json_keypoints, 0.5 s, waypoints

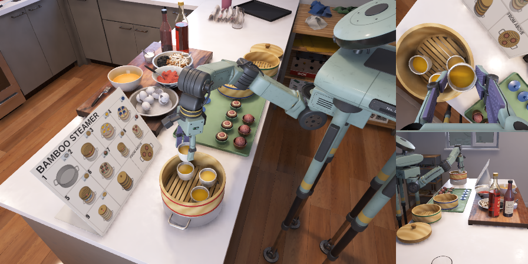R 424 558 186, 5 11 -99, 92 -40 0, 56. Base. Camera 11 974 809, 48 -55 -68, -75 -66 0
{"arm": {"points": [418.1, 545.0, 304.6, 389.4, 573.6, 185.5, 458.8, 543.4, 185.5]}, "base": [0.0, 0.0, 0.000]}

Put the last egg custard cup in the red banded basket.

{"arm": {"points": [378.6, 631.8, 255.6, 353.4, 660.6, 136.6, 417.4, 632.7, 136.8]}}
